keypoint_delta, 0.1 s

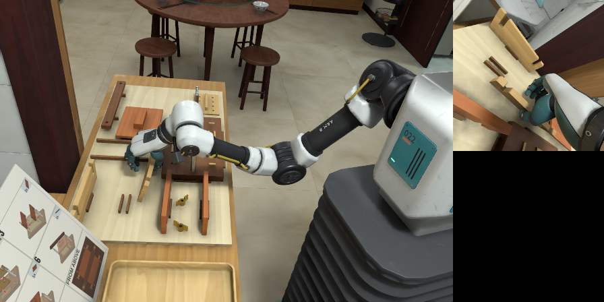R -152 716 782, -4 97 23, -100 -2 -7, 36, tips 15 21 125, 21 72 125, 4 72 126, -13 73 121, -28 75 109. Base. Camera 777, 7 63 77, 99 -10 0

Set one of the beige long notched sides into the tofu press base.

R502507488501490531491487534t500500500i500499501l500500500 B500500500
